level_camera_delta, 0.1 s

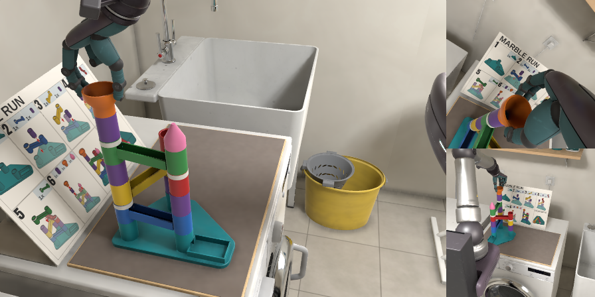R -205 304 611, 1 100 3, -94 0 35, 50, tips 16 12 124, 24 77 125, 6 77 125, -10 43 56, -22 41 51. Base. Camera 1505, -1 57 82, 100 2 0

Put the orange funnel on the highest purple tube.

R500501500500500500487t500499500i500501500m500501500r500499500l500500500 B500500500
